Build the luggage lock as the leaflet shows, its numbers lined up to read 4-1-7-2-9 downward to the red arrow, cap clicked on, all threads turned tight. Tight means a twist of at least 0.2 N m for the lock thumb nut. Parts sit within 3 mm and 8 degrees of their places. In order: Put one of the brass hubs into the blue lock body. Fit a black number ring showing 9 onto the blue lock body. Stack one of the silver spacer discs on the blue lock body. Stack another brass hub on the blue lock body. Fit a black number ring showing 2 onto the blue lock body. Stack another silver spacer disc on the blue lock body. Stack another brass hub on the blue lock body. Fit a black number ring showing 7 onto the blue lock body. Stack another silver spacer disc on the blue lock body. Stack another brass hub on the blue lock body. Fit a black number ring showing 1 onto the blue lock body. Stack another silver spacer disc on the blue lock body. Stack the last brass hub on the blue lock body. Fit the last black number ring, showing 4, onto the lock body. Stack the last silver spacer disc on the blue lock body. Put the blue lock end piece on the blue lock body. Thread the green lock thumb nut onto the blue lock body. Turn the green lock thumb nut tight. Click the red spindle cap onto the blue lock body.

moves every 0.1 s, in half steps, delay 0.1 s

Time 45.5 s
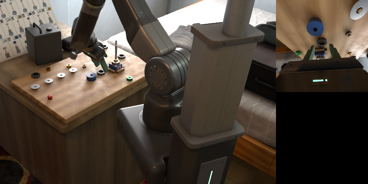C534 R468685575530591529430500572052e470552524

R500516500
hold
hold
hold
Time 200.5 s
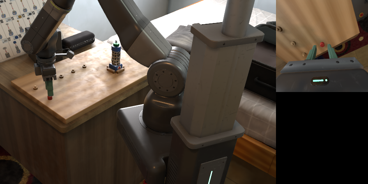C534 R422683521500600500537500407038e458545492

R502518499500500500494
R502534499
R500538500
R500528500
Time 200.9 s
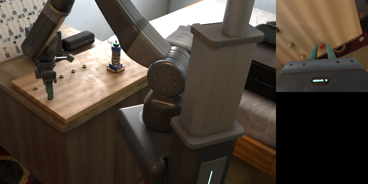C534 R422687521500600500537500407032e455547492

R502516499
hold
hold
R500500500500500500468
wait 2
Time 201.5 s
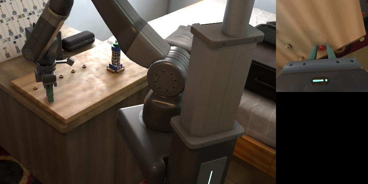C534 R422690520500600500537500407032e453550493

hold
R503502501
hold
R503500501
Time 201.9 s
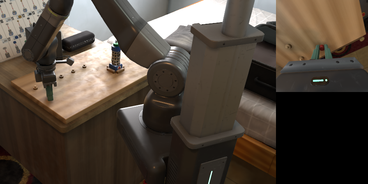C534 R422690520500600500537500407017e453550493

R503486501
R507470508
R527462528
R546460550
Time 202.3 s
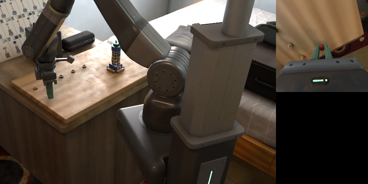C534 R423686521500600500537500407017e455547493

R561456564
R566454570
R566452572
R566452572
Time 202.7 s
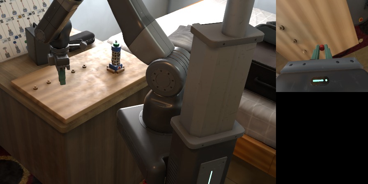C534 R435677534500600500537500407017e467540499

R566452572
R566452570
R566452570
R566452572
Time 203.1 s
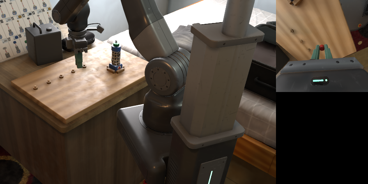C534 R449666549500600499537500407017e480534505

R566452572
R566452572
R567458574
R569466573
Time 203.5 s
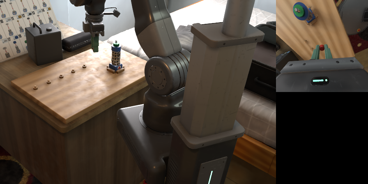C534 R463655564500600500537500407017e492530508

R569480573
R563492569
R548500554
R531500533
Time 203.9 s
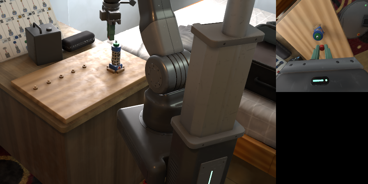C534 R478650580500600499537499407017e499530515

R516502513
R503502503
R500502500
hold
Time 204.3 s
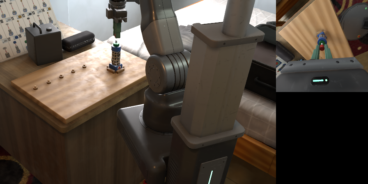C534 R483650585500600500537500407017e501531518

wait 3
R498500496
hold
R498502496
hold
